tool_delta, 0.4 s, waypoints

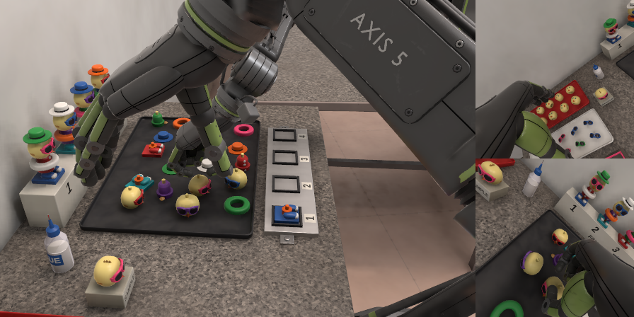R -71 473 678, 3 100 -1, -100 3 -7, 12, tips 17 28 107, 17 66 108, 6 43 74, -10 40 65, -21 39 60. L -73 228 351, 0 100 0, 100 0 -8, 96, tips 15 12 123, 21 -106 124, 4 -106 125, -13 -107 122, -28 -104 102. Base. Camera 530, 0 54 84, 100 0 0

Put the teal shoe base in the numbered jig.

R451614500498498442501t500499500i500500500m500500500r500500500l500500500 L500500500500500500500 B500500500
